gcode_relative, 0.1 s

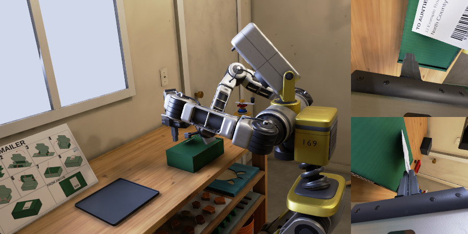R 433 -21 139, 63 -64 -43, 53 -5 85, 0. L 532 50 127, 0 0 -100, -100 9 0, 0. Base. Camera -277 1074 622, 59 -76 -29, -80 -59 -10

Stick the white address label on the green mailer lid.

T1 G91 G1 X-0.2 Y0.5 Z-0.8 A0.0 B0.0 C0.0 S0.6
T2 G91 G1 X-5.2 Y-18.8 Z-2.8 A0.0 B0.0 C0.0 S0.2
